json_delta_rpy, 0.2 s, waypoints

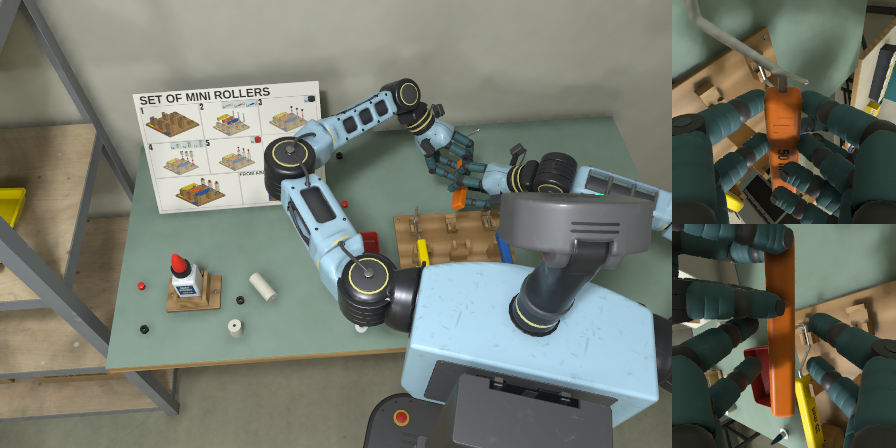R 453 98 1010, 25 68 -69, 0 -71 -70, 34, tips 19 -25 131, 19 25 131, -19 25 131, -19 -25 131. L 504 111 1012, -14 -70 -70, -1 -70 71, 18, tips 19 17 129, 19 -18 130, -19 -18 130, -19 17 129. Base. Camera -311 178 1992, 52 14 -84, 23 -97 -2

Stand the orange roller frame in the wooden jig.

{"right": {"position": {"x": 0.1, "y": 0.0, "z": 0.0}, "grip": 0.11, "thumb": {"thumb_x": 0.0, "thumb_y": 12.0, "thumb_z": 0.0}, "index": {"index_x": 0.0, "index_y": -11.0, "index_z": 0.0}, "middle": {"middle_x": 0.0, "middle_y": -11.0, "middle_z": 0.0}, "ring": {"ring_x": 0.0, "ring_y": 11.0, "ring_z": 0.0}}, "left": {"position": {"x": 0.6, "y": 0.5, "z": -0.1}, "rotation": {"roll": 0.3, "pitch": -0.2, "yaw": -0.2}, "grip": 0.03, "thumb": {"thumb_x": -0.1, "thumb_y": -32.0, "thumb_z": -19.1}, "index": {"index_x": 0.0, "index_y": 47.8, "index_z": -39.5}, "middle": {"middle_x": 0.0, "middle_y": 46.8, "middle_z": -39.6}, "ring": {"ring_x": 0.0, "ring_y": -46.0, "ring_z": -38.3}}, "base": {"forward": 0.6, "left": -0.7, "turn_left": 0.0}}
